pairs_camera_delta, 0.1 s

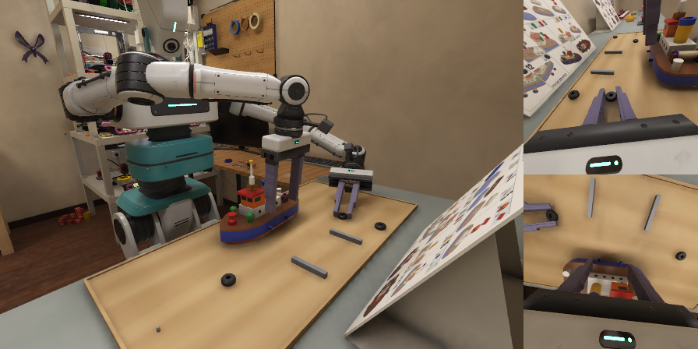R 51 65 633, -5 94 35, -65 23 -72, 84. L 227 106 720, -38 65 -66, -90 -9 42, 26. Base. Camera 1161, -3 -96 -29

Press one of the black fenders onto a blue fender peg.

R: position x=+0 y=+6 z=+2 | L: position x=-1 y=-6 z=-2 rotation rx=-0.1 ry=+0.1 rz=-0.2 grip=-26 | base forward=+0 left=+0 turn_left=+0.0
